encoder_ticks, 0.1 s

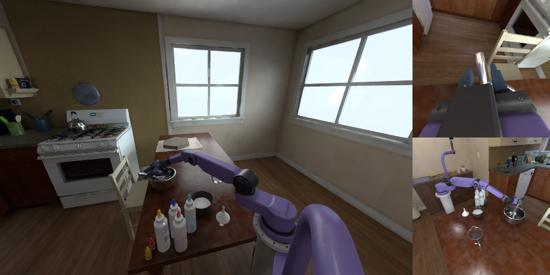R joints 5 6 85 34 76 36 -124, 824 -24 141, 74 43 -51, 65 -66 38, 42. Camera 29 461 708, 49 -80 -33, -85 -52 0
2109,2114,3013,2437,2917,2453,635,42

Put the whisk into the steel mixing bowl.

2086,2156,2932,2577,2991,2459,531,47
